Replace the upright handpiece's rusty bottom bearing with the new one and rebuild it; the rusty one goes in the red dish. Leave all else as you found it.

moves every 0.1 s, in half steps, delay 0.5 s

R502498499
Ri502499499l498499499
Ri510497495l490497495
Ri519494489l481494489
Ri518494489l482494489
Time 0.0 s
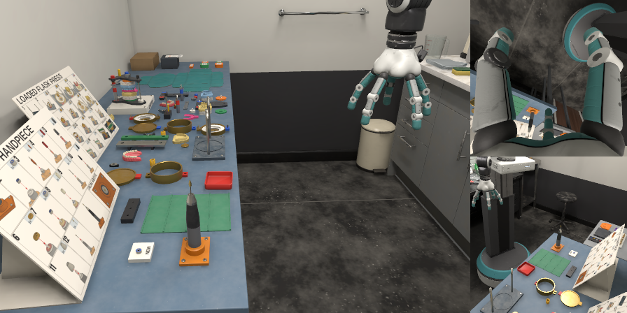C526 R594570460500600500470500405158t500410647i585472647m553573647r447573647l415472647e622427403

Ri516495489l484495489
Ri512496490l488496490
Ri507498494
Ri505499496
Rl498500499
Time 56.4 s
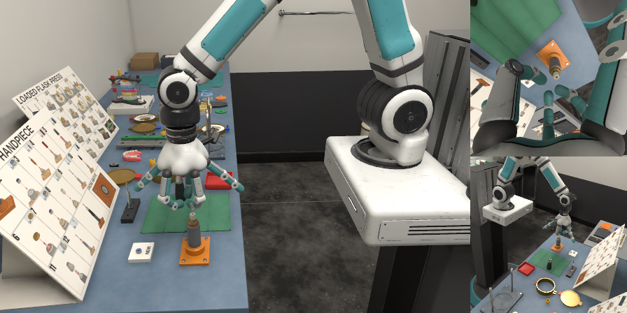C526 R478606414500600500501500400022t500481633i613464629m511515633r489515633l387464629e553475427

hold
hold
Rt500502500m499499500r501498500
R501498502t500505500m497496500r503496500
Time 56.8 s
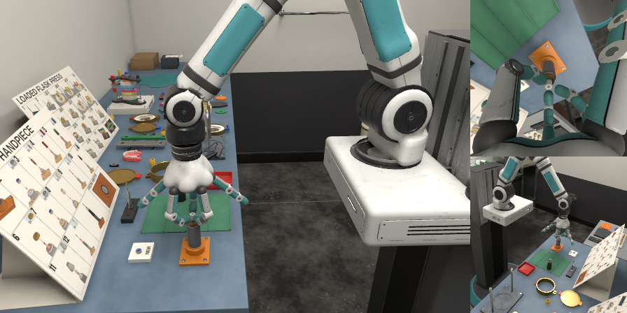C526 R479612413500600500503500400022t500481633i613464629m511515633r489515633l387464629e550477426

Rt500505500r503496500
Rt500505500m497496500r504496500
Rt500505500m497496500r503496500
Rt500503498m498497498r502497498l501500500
Rt500511490i496501504m493491491r507491490l503501502
Rt500518482i494502505m490486484r511485483l506502505
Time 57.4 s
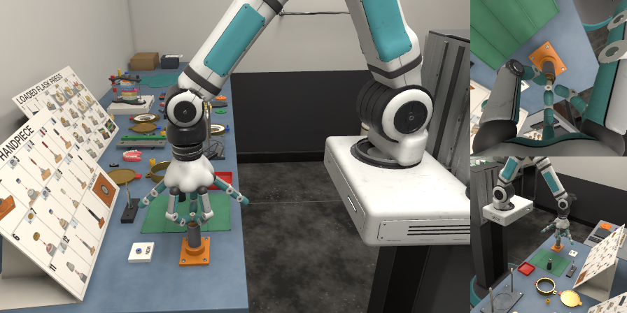C526 R479612413500600500503500400019t500483633i613464629m510514633r490514633l387464629e549477426

R502496503t500516485i494502505m490487486r510487486l506502505
R502484503i494502505l506502505
R502468503t500516485i494502505m491486487l506502505
R505462509i494502505l506502504
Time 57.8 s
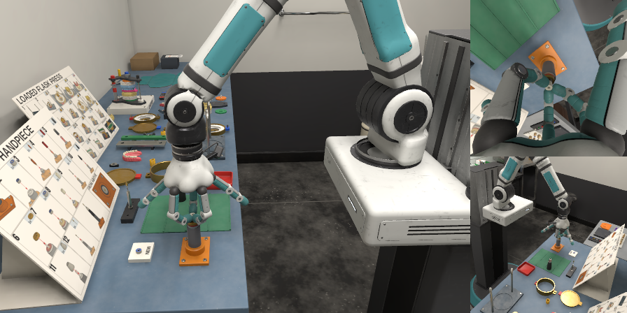C526 R479612413500600500503500400009t500488633i612464629m507510633r493510633l388464630e549477426

R508468518i494502504l506502504
R517496537i495502503l507502504
R524528553m492486487l507502504
R530554568i495502503l507502504
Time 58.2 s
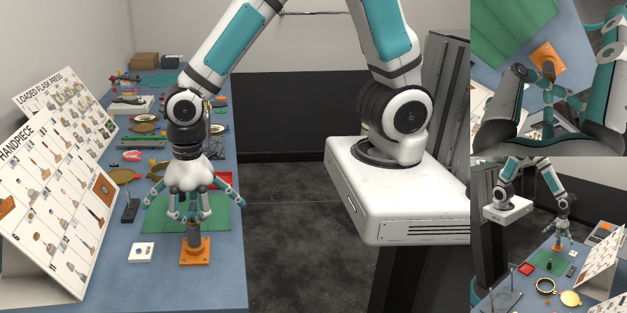C526 R479610413500600500503500400007t500489631i606466635m506510631r493509631l394466635e552476426

R534564578i494502503r510489488l506502503
R535568584l505501503
R535566579i496501502l504501502
R527558558i496501502l503501502
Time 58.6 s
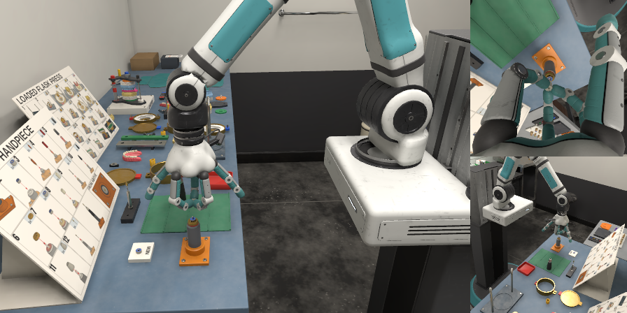C526 R481607419500600500503500400007t500489631i598468640m506510631r493509631l402468640e555474429

R518548536
R508528518
R504510507
hold
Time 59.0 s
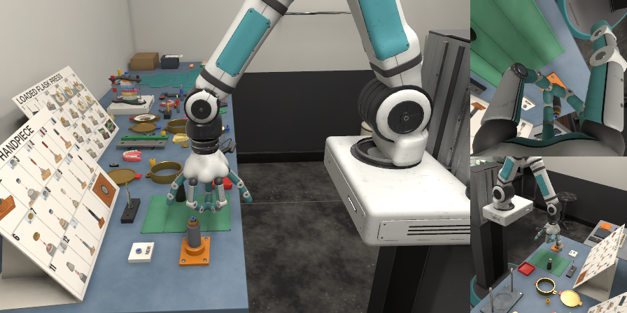C526 R487619433500600499503499400007t500489631i593470643m506510631r493509631l408470643e550476432

R503498501
hold
hold
Ri515495490r511489488l486495491
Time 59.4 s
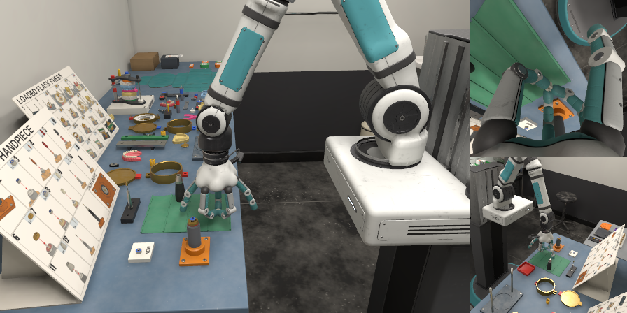C526 R491630442500600499503499400007t500489631i590471645m506510631r493509631l411471645e543479436

Ri518494488l481494488
Ri518494487l481494487
Ri512496490l487496490
hold
hold
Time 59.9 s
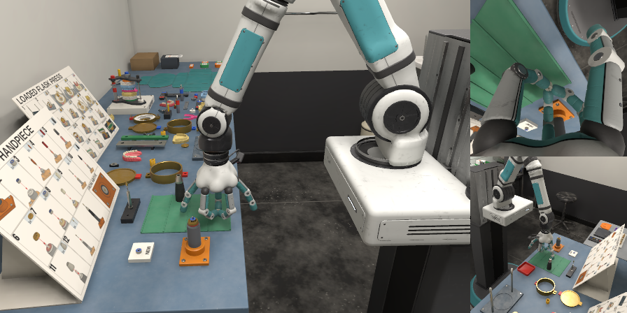C526 R491630442500600500503500400007t500489631i592470644m506510631r493509631l409470644e543480436

hold
hold
hold
R504504502
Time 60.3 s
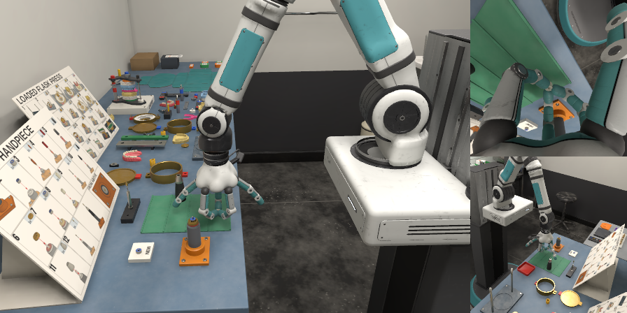C526 R491630442500600500503500400007t500489631i609465631m506510631r493509631l391464632e543480436

R506510506
R503518505
R502522503
R503518501
R503508501
R503502501
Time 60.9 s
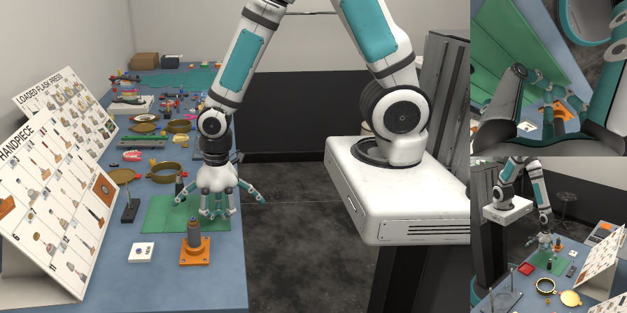C526 R491630442500600500503500400007t500489631i610464630m506510631r493509631l389464630e543480436

R501500502
hold
hold
Rt500512489m494489490r508491491
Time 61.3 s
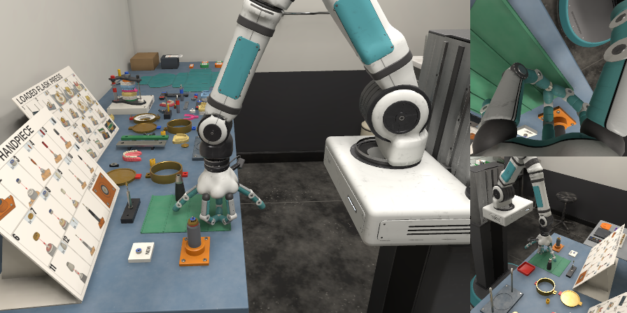C526 R491634442500600500503500400007t500489631i610464630m506510631r493509631l389464630e539482437

Rt500504496m498496497r503497497
Rt500499500i500499500m500500501r500501500
Ri500499500m500501500
Rt500499500i500501500m501501500r499501500
Ri500501500m501501499
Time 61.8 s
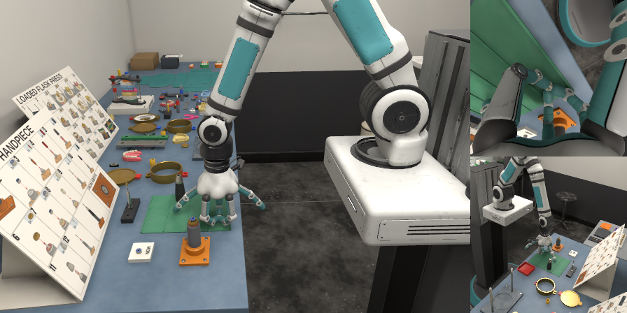C526 R491635442500600500503500400007t500489631i610464630m506510631r493509631l389464630e539482437

Rt500497499m502502499r498502499
Rt500492500m504506500r496507500
Rt500490501m505507501r495508501
Rt500493501i502499499m504505501l499500499
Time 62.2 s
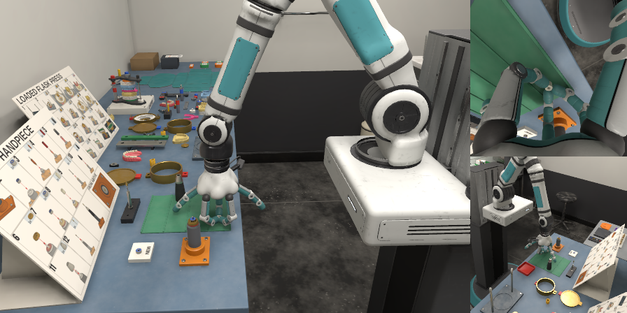C526 R491635442500600500503500400010t500488632i611463630m507511632r492510632l389464630e539482437

Rt500497501r498503501
hold
R503496501
R503482501
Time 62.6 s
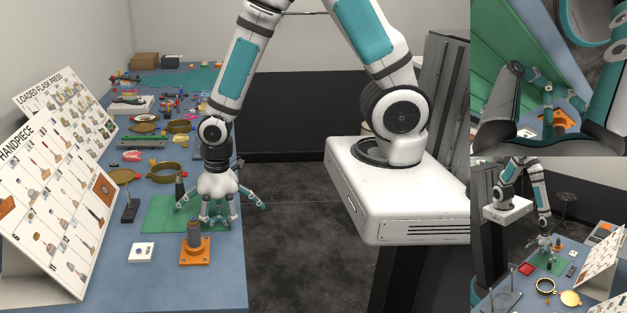C526 R491635442500600500503500400019t500482631i610465630m510514631r490513631l389464630e539482437

R502466499i501500500
R498446492
R493432481
R482428457
R472432433
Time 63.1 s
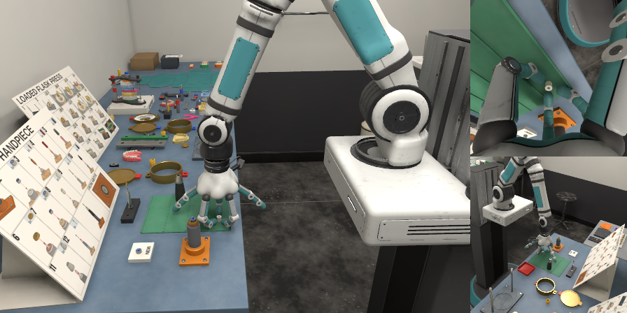C526 R491635442500600500503500400029t500477633i612464629m513518632r487518632l388464629e539482437

R466436418
R465440416
R468448426
R473464437
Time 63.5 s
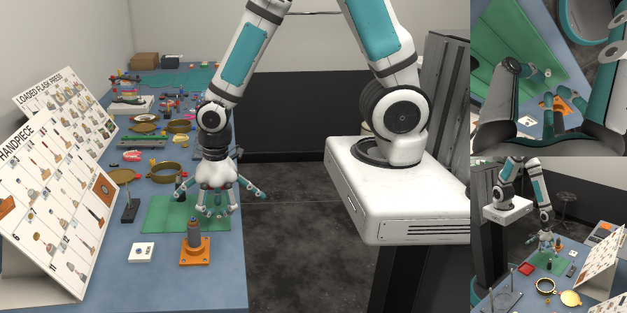C526 R490624440499600500503500400029t500477633i613463629m513518632r487518632l388464629e548477435

R482498457
R490530476
R498544492
R500540500
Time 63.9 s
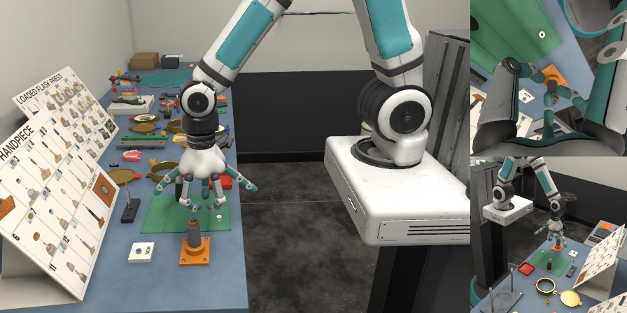C526 R484611424500600500503500400029t500478633i613464629m513518632r487518632l388464629e554475430

R502524503
R502508503500500500500
hold
R503500501
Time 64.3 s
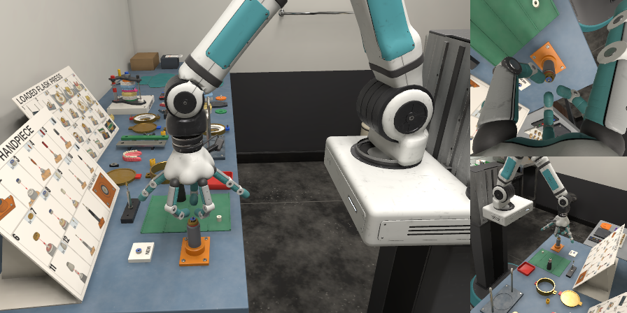C526 R479609414500600500503500400029t500478633i613464629m513518632r487518632l388464629e551476426

hold
hold
Rt500502500m499499500r501499500
Rt500505500m498496500r503496500
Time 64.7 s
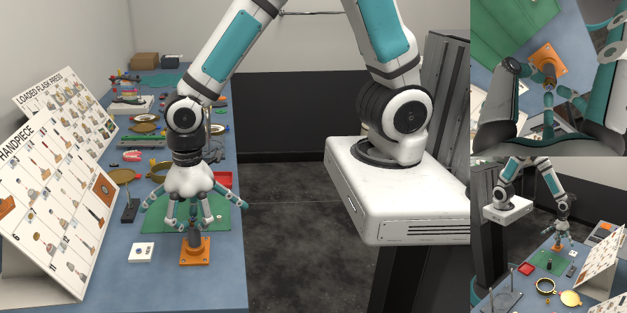C526 R479615414500600500503500400029t500478633i613464629m513518632r487518632l388464629e547478426

Rt500505500
Rt500505500m497496500r503496500
Rt500504500m497496500r503496500
Rt500505496i499500501m497496497r503496497
Rt500514488i497501503m492489489r508489489l502500502
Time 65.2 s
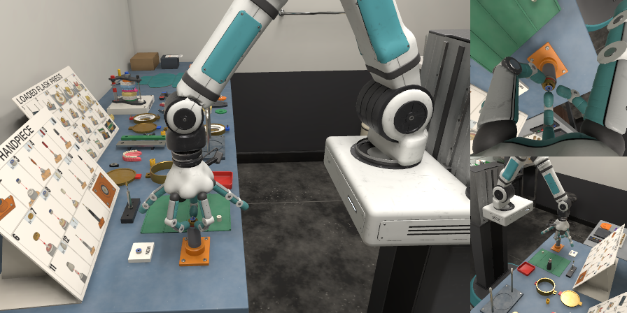C526 R479616413500600500503500400028t500478633i613464629m513518632r487517632l388464629e547478425

Rt500521479i494502506m488483482r512483481l504501504
Rt500519482i493502506m489485485r511485485l506502505
Rt500519483i493502506m490486486r511486486l506502505
R501496502t500518484i494502505m490486487l506502505
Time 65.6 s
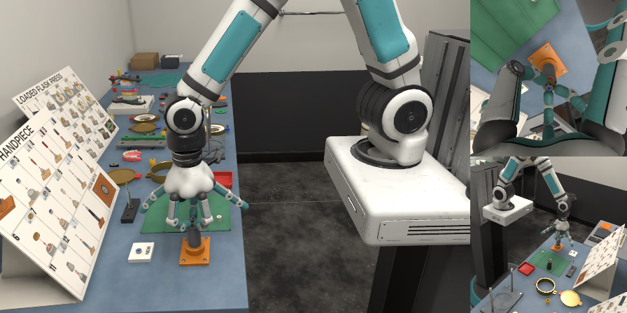C526 R479615413500600500503500400018t500483633i613464629m510514633r490514633l388464629e547478425

R501486502t500517484i494502505m491487487r510487487l506502505
R502476503t500516485m491487488l506502504
R502470503r509488488l506502504
R501472502t500516486m492488489l506502504
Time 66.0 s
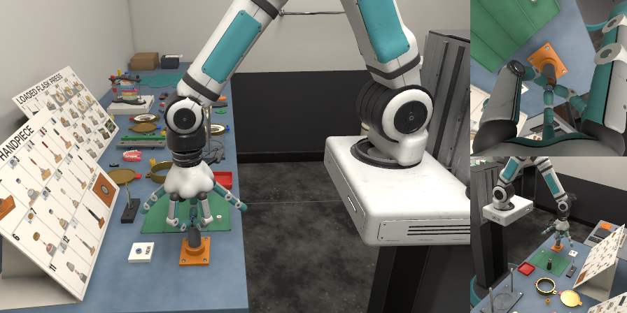C526 R479615413500600500503500400017t500484633i608465633m510514632r490513632l391464632e547478425

R503482501i499500501r509488489l507502504
R501492502t500515486l507502504
R501496502l507502504
Rl506502503
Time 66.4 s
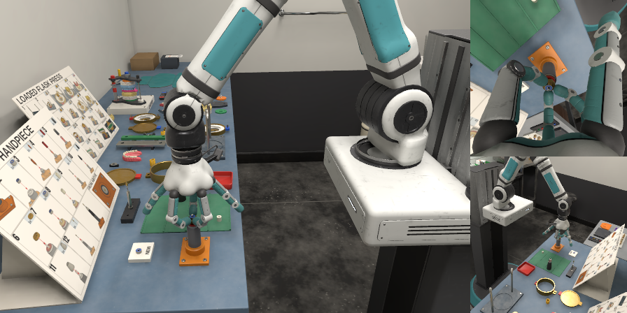C526 R479613414500600500503500400017t500484633i602467639m510514632r490513632l398467638e549477426

hold
hold
hold
hold
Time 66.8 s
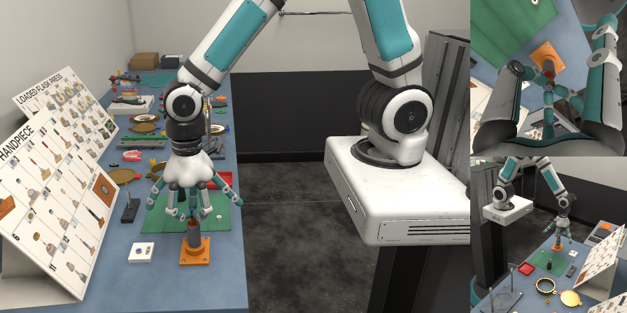C526 R479610413500600500503500400017t500484633i600468640m510514632r490513632l405469642e551476426

hold
hold
hold
hold
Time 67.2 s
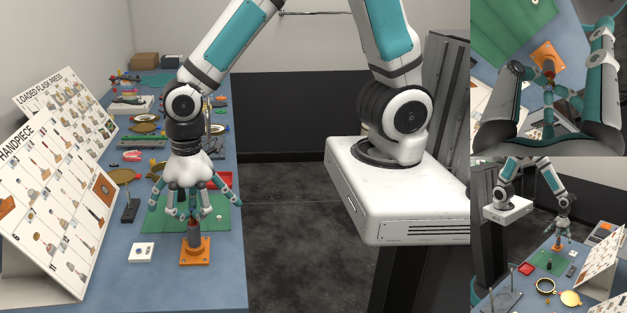C526 R479609413500600500503500400017t500484633i599468641m510513632r490513632l411471645e551476426

hold
hold
hold
hold
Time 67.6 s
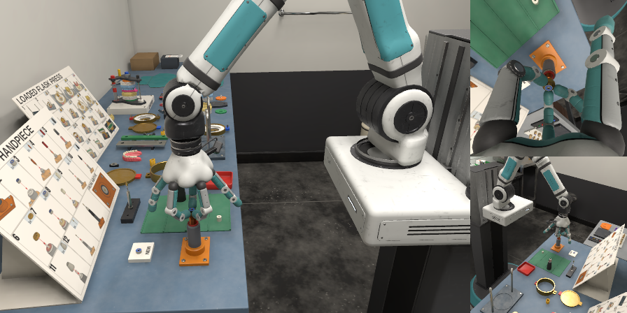C526 R479609413500600500503500400017t500484633i598468641m510513632r490513632l411471645e551476426

hold
R502486508
R502480515
R502500531
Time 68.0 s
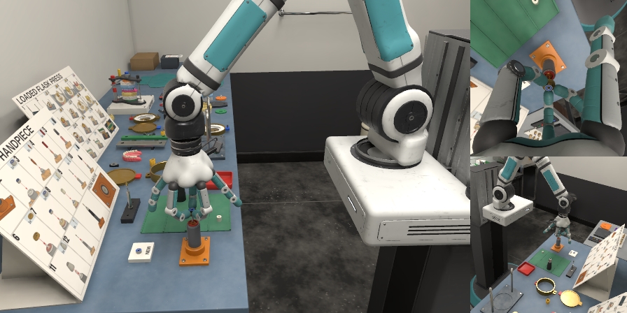C526 R479609413500600500503500400017t500484633i598468641m510513632r490513632l411471645e551476426

R500528548
R499552566
R498564575m493488490r508489490
R500568579
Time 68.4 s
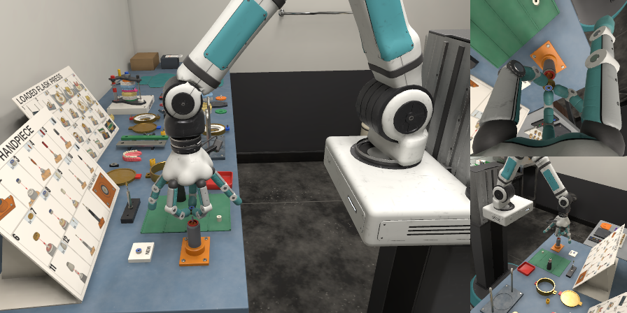C526 R479608414500600500503500400017t500484633i598468641m510513632r490513632l411471645e552476426

R501566576
R501554564
R500538548
R502520527
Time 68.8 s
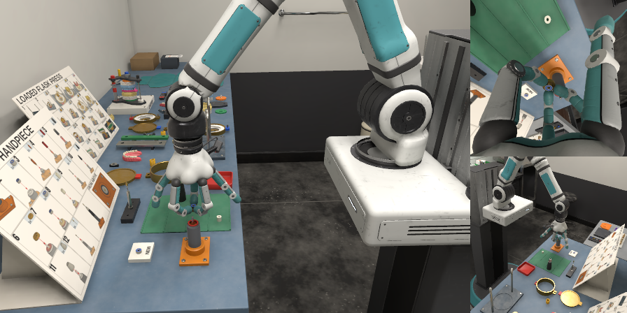C526 R478617427500600500503500400017t500484633i598468641m510513632r490513632l411471645e546478430

R502506511
hold
hold
hold
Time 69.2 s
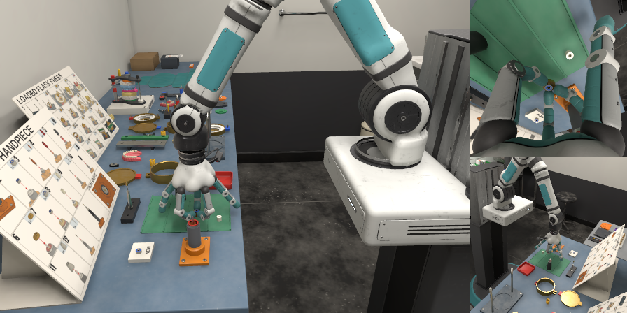C526 R478628440500600500503500400017t500484633i598468641m510513632r490513632l411471645e538482435

hold
hold
R500500500
hold
hold
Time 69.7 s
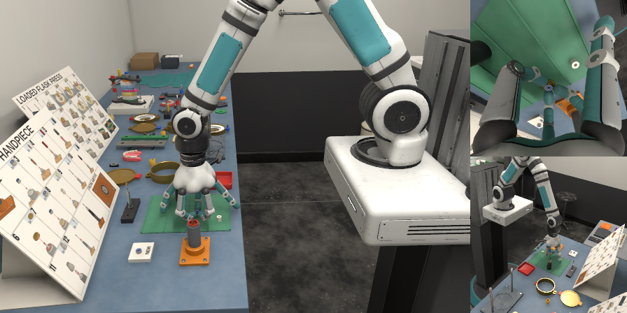C526 R478630442500600500503500400017t500484633i598468641m510513632r490513632l411471645e536484437

hold
Ri509497493l486495491
Rl480494487
Ri509497493l480494486
Ri509497492l487496490
Ri509497492
Ri508497492
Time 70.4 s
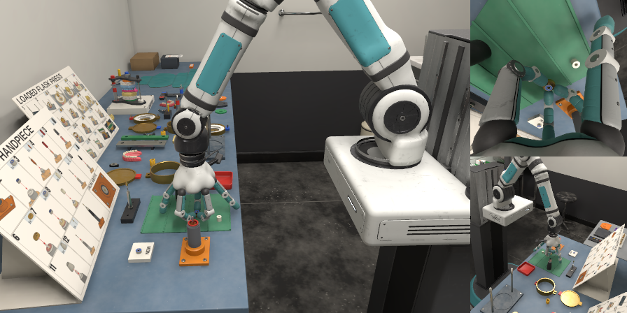C526 R478630442500600500503500400017t500484633i599468641m510513632r490513632l411471645e536484436

Ri507498492
hold
hold
R504502502
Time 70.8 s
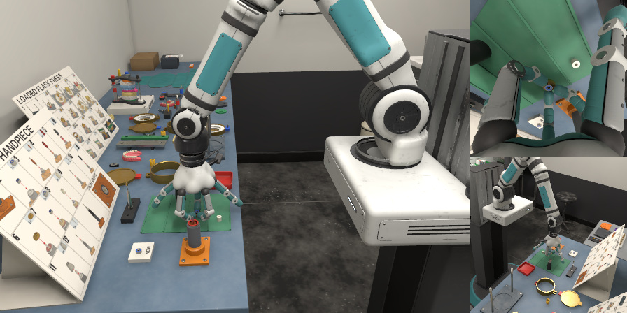C526 R478630442500600500503500400017t500484633i609465633m510513632r490513632l390464630e536484436

R504508502499500503500
R504516502
R504520502
R503518501
R501510502
hold
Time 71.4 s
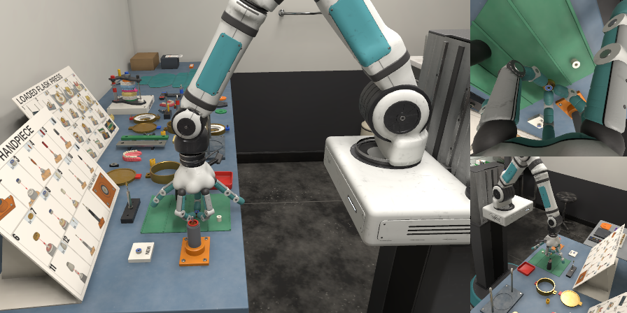C526 R478630442500600500503500400017t500484633i612464630m510513632r490513632l389464630e536484436

hold
hold
R503500501t500508493i503499497m496494495r504494495
Rt500499500i501500500m500499500r500499500
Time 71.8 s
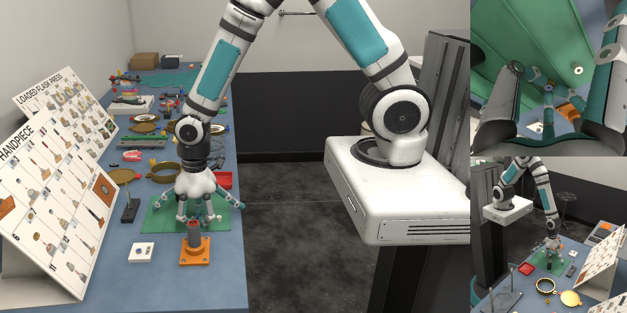C526 R478634442499600500503500400017t500484633i612464630m510513632r490513632l389464630e533486437

Rm500501500r500501500
Rt500499500m501501500r499501500
Rt500499500i499500501m501502500r499502500
Rt500498500i498501502
Rt500497500m502503500r498503500
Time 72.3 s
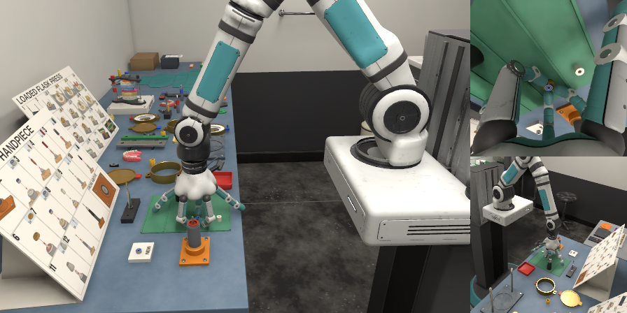C526 R478635442499600500503500400017t500484633i612464630m510513632r490513632l389464630e533486437

Rt500497500i501500499m501502500
Ri502499498l499500500
hold
R501492502
R501482502
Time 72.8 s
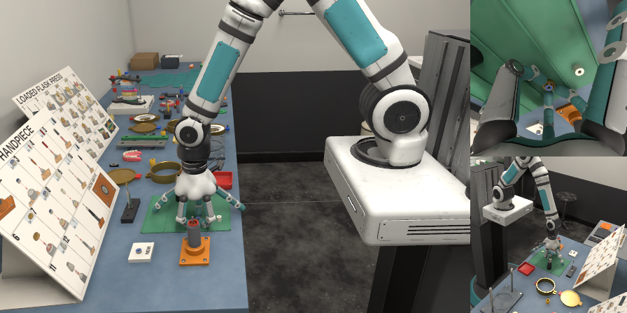C526 R478635442499600500503500400021t500481633i611464631m511515632r489514632l389464630e533486437

R503472501
R502462499
R502452487
R503440470
R503438450
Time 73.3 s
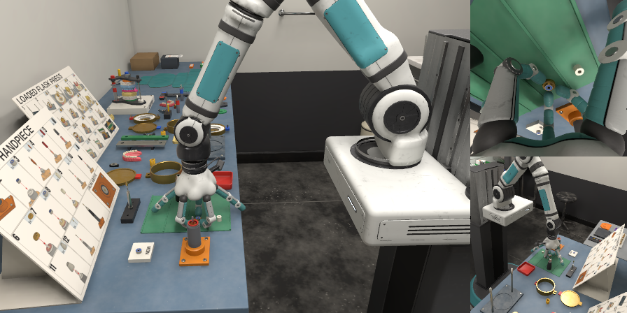C526 R478635442499600500503500400026t500479633i612464630m512517632r488517632l387464629e533486437

R504442431
R504448419499500498500
R504450416
R505454425
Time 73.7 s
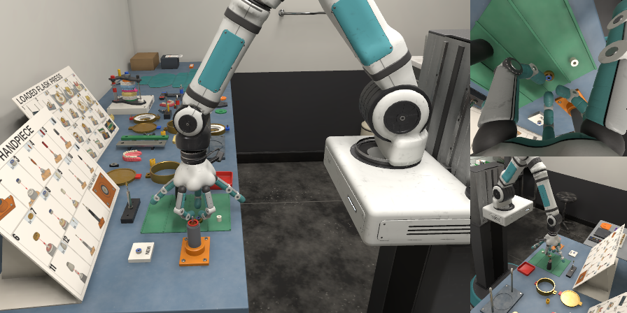C526 R478627441499600500503500400026t500479633i612464630m512517632r488517632l388464630e539482436

R506464443
R503476466
R501488486
R501496497
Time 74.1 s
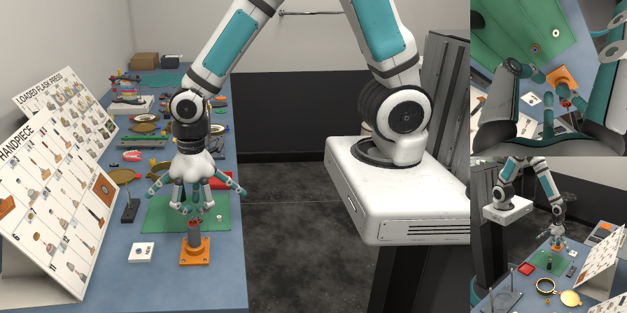C526 R478615427499600500503500400026t500479633i612464630m512517632r488517632l388464630e548477430

hold
R503498501
hold
hold
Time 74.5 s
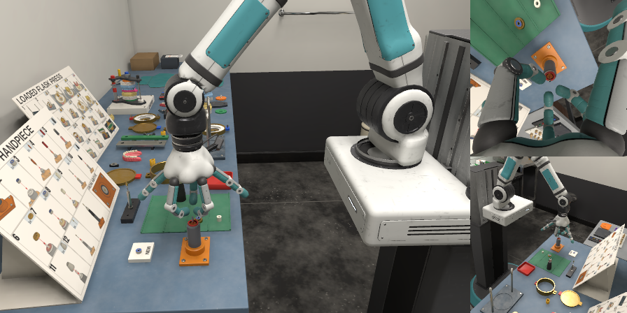C526 R479607414499600500503500400026t500479633i612464630m512517632r488517632l388464630e553475427

hold
hold
R502498503
hold
R502498503
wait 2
R501518502t500502500m499499500r501499500
R501538502t500505500m498496500r503496500
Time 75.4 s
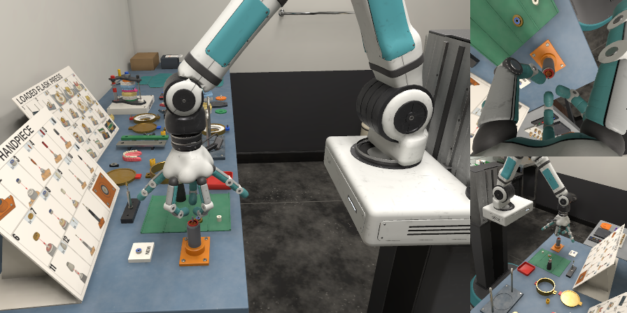C526 R479607414500600500503500400026t500479633i612464630m512517632r488517632l388464630e553475427

R501540502t500507495i498500501m497495496r504495496l502500502
R501526502t500501500i501500499m500499500r500499500l500499500
R504512502500500500500t500501500i501500499m500500501r500499500
Rt500508495i498501502m495494496r505494496l501500501
Rt500500501i501500500m500500501r500500501l499500499
Rt500502499i500500501m498498499r502498499l500501500
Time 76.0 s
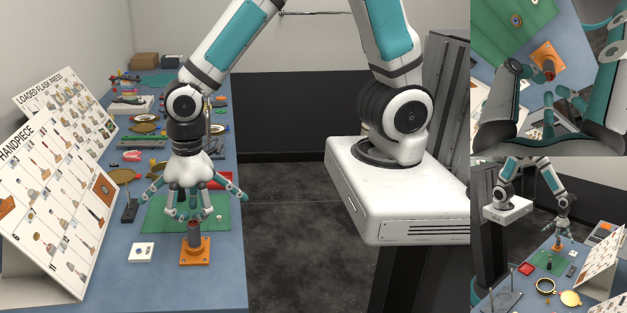C526 R479611414500600500503500400023t500481633i612464630m511516632r488516632l388464630e550476426

Rt500497504i502499499m501502503r499502503l499500499
Rt500503502m498498502r502498502
hold
Rt500504501m498496501r502496501
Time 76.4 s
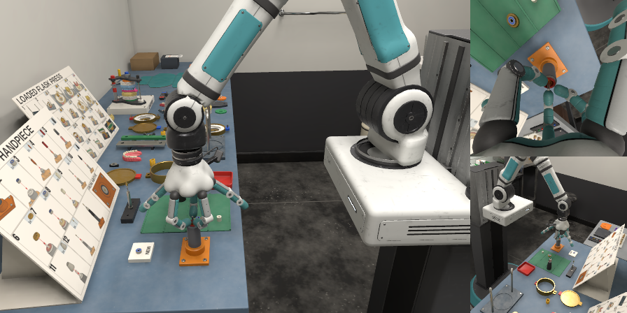C526 R479615414500600500503500400015t500485631i612464630m510513631r490513631l388463630e547478426

Rt500505500m497496500r503496500
Rt500505500m497495500r503496500
Rt500505500m496495500r504495500
Rt500500499m497497499r502499498
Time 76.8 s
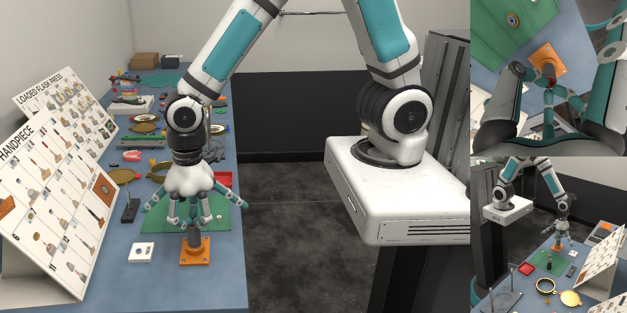C526 R479615414500600500503500400012t500486632i612464630m508512632r492512632l390464631e547478426

Rt500508492i497501503m494494492r505494492l500500499
Rt500516484i494502505m490488484r510488485l502501502
R501496502t500518482m489487483r511486484l505502504
R501480502t500514487i494502505m492490488r509489488l506502505
